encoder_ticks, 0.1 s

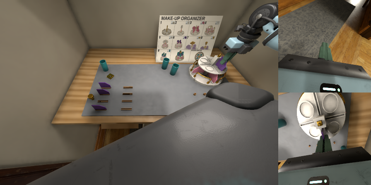R joints 130 95 -95 90 -91 97 17, 372 -639 957, 1 0 -100, -36 -93 -1, 3. L joints 30 18 -114 39 -85 45 -155, -161 267 388, -82 0 -57, 0 100 0, 0. Torso joints 397. Base. Head -25 56. Camera 182 -30 1289, 51 -24 -83, -42 -91 0
3528,3124,965,3073,1015,3151,2238,3,2387,2258,753,2488,1084,2559,280,0,397,0,0,2048,1763,2685

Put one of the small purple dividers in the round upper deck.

3523,3117,962,3064,1015,3143,2235,0,2387,2258,753,2488,1084,2559,281,0,397,0,0,2048,1763,2685
